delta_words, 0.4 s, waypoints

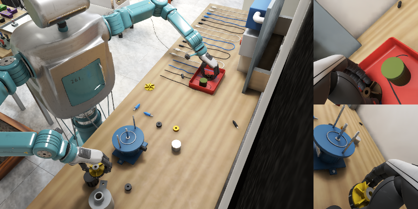R -243 808 442, 0 100 0, 100 0 8, 50, tips 15 14 124, 21 78 125, 4 79 126. L 253 899 1041, 0 100 0, -91 0 42, 31, tips 15 -24 124, 21 -72 125, 4 -68 125. Camera 920, -2 73 68, 100 3 0

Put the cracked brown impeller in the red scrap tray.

R right 0 close 15t501517497i499490499m500494499 L left 5 up 35 near 1 cw 2 close 22t501484496i500510498m500505498
